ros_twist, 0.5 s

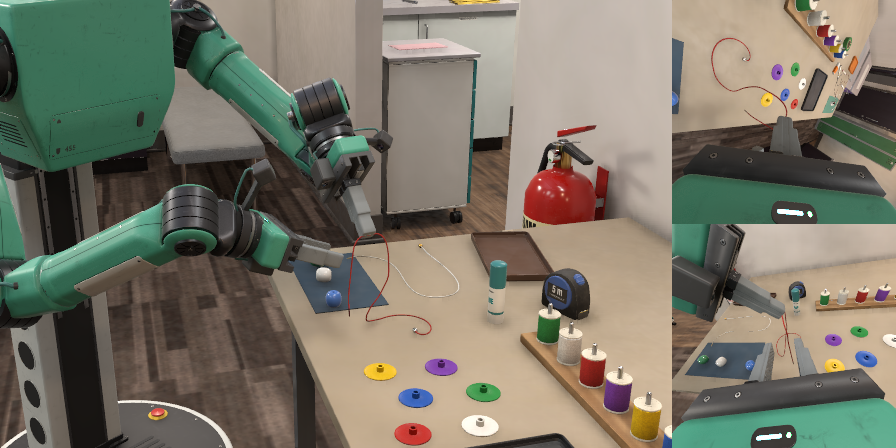R 729 -53 1013, 35 85 -40, 92 -38 0, 31. L 749 7 1039, 66 -27 -70, 64 -27 72, 0. Camera 1476 -874 1480, -62 70 -36, 75 66 -1

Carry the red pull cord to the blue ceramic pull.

right_twist: {linear: {x: 0.020, y: 0.029, z: -0.025}, angular: {x: -0.01, y: -0.01, z: 0.00}}
right_gripper: {position: 0.019}
left_twist: {linear: {x: 0.000, y: 0.000, z: 0.000}, angular: {x: 0.00, y: 0.00, z: 0.00}}
left_gripper: {position: 0.000}
